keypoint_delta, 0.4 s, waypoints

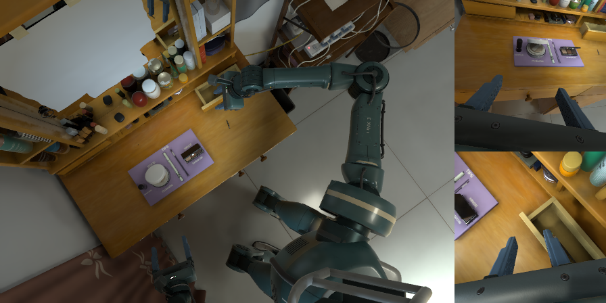R -24 998 277, -46 89 -3, -11 -3 99, 43. L -170 962 -189, -28 58 76, 94 1 34, 86. Base. Camera 1097, 1 99 10, 100 -1 0

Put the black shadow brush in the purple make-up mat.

R522512603540504484514508422 L500500500
